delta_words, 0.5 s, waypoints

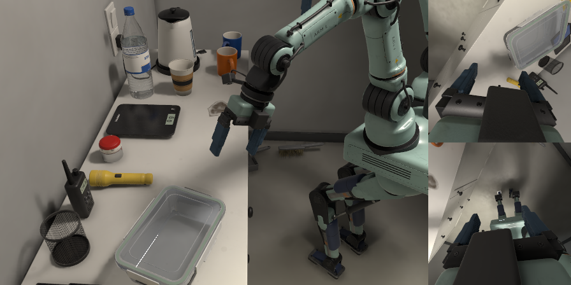R 327 449 1229, 0 100 0, 76 0 65, 94. L 36 545 644, -33 93 -18, -81 -37 -45, 94. Camera 726, -1 63 77, 100 2 0

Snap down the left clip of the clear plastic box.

R right 0 L right 1 up 1 tipaway 0
